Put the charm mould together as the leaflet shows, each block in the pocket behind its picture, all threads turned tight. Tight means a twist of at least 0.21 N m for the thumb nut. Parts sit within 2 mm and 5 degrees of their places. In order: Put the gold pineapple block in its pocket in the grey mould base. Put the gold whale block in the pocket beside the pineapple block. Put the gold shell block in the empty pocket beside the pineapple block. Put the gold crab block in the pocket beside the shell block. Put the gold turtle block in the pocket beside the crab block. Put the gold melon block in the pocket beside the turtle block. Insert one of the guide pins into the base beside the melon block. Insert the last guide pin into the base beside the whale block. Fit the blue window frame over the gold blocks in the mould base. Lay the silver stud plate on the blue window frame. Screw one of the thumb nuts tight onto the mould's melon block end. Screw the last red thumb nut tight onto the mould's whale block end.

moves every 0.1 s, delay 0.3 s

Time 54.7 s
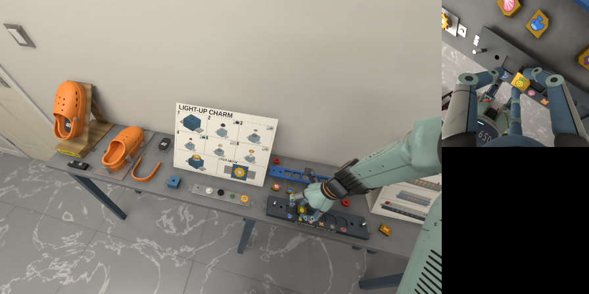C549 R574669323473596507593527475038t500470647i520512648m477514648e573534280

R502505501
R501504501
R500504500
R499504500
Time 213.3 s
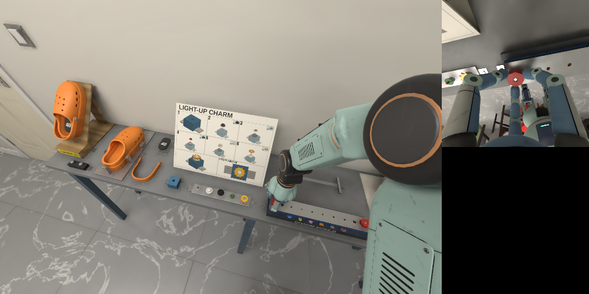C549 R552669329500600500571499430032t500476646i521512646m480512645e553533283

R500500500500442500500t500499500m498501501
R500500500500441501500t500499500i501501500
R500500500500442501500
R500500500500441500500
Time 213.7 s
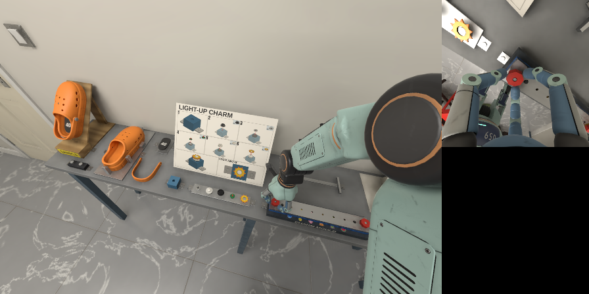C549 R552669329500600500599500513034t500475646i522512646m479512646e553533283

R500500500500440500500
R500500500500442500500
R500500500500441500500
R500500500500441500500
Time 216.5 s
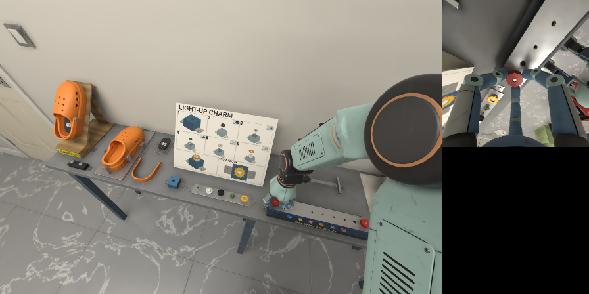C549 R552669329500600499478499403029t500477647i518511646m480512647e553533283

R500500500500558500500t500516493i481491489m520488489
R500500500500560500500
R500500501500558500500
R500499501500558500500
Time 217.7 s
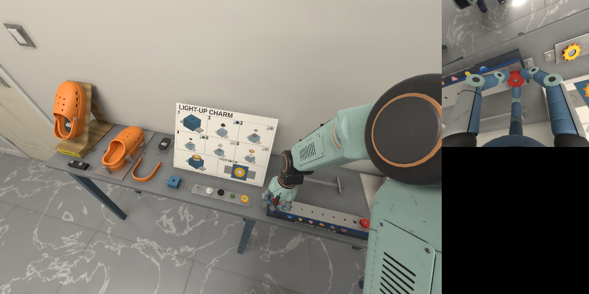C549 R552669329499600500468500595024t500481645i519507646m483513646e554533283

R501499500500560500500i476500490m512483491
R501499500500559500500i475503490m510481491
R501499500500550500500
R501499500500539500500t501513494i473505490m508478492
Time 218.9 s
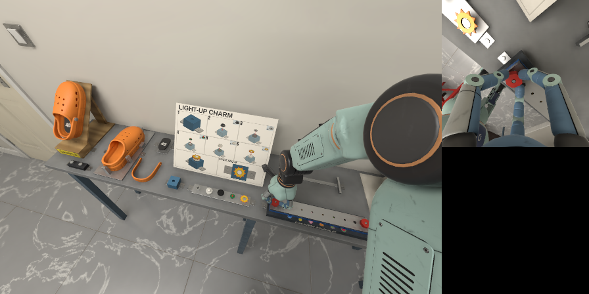C549 R552669330500600501600500505023t500479646i516505645m488517645e553533283

Rt501516493m507474490
Rt501515493
R500500500500500500500t501515493
Rt501515493
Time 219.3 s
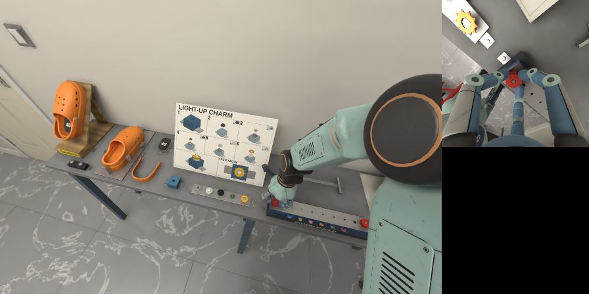C549 R552669330500600501600500508023t500479646i515506645m487517645e553533283

Rt501516493
Rt501516493i482504493
R500500500500500500500t501516493
Rt501516493
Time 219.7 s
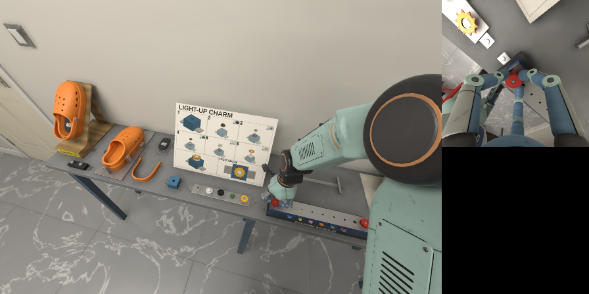C549 R552669331500600501600500509023t500479646i514507645m486517646e553533284

Rt501516493i483504493
Rt502516492m509474489
Rt501514494i486502494m511480491
R500499499500502500500t501506498i494500498m504490497
R500499498t500499500i501500500m499500500
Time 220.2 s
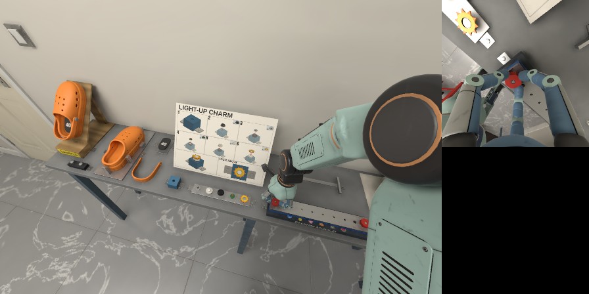C549 R552669331500600501600500510023t500479646i513507645m486516646e553533284

R500499498t500497500i502501500m497501500
Rt500496500i503503500m495502500
Rt500489499i511509500m487503500
Rt500491500i513511500m487500500
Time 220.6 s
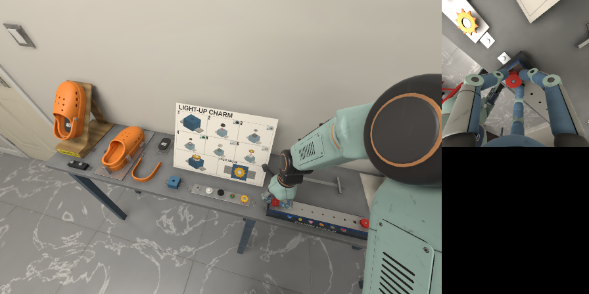C549 R552669330500600501600500509027t500477647i517507645m486518646e553533283

Ri511508501m491498501
Ri505503501
Ri501500501
R500498500m500499500
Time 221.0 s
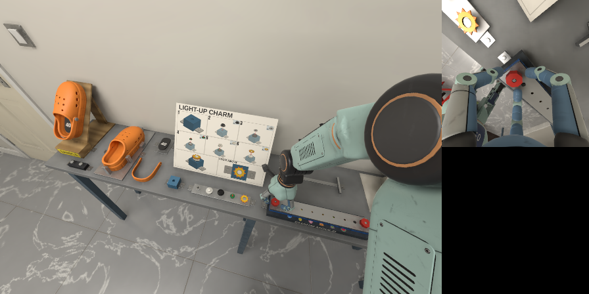C549 R552669330500600501600500508048t500468646i526516646m474519646e553533283

R500488500502501500500
R500475499505501500500
R500462498510500499500
R499454499514499499500
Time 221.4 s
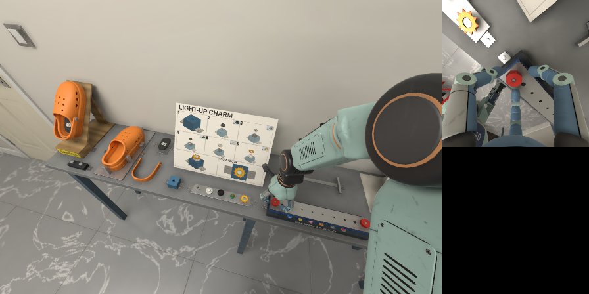C549 R552668330500600501600500508051t500467646i529517647m472517647e553533283

R499459499512500500500
R500468499508500500500
R501483500
R500494501
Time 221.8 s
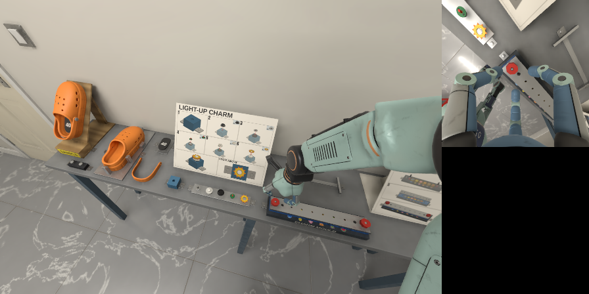C549 R552651330501598518600497508050t500467646i529517647m472517647e553522269

hold
hold
hold
hold
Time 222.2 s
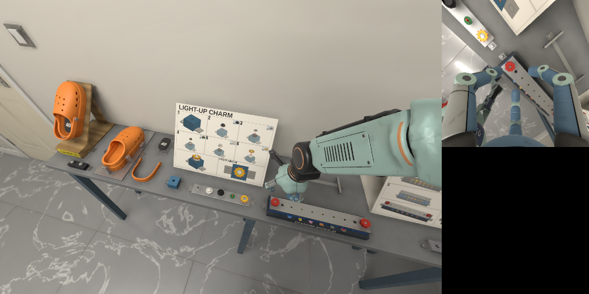C549 R552644330501597523600497508050t500467646i529517647m472517647e553517259

hold
hold
hold
hold
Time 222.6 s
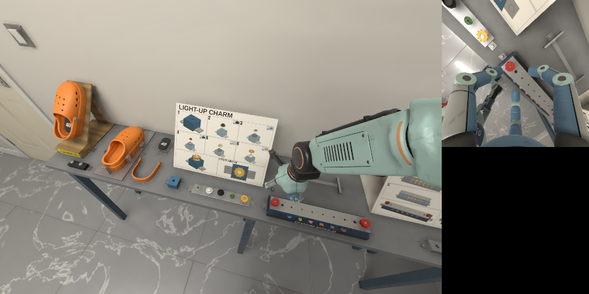C549 R552644330501597522600497508050t500467646i529517647m472517647e553517260

hold
hold
hold
hold
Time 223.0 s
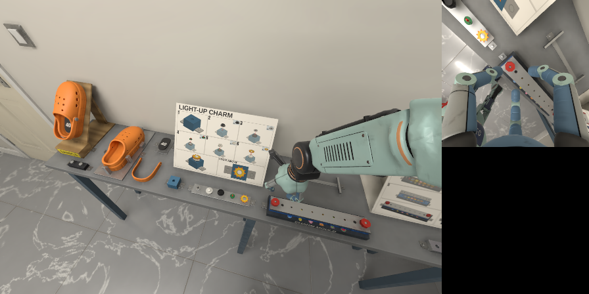C549 R552644330501597522600497508050t500467646i529517647m472517647e553517260

done
